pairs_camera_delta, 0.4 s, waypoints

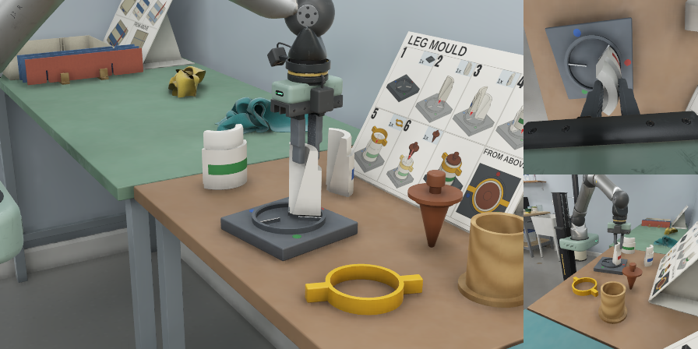R 71 -33 1243, 0 95 32, 79 -19 58, 20. Camera 510, -1 -94 -33

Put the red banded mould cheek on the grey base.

position x=+0 y=+6 z=+2 grip=-20
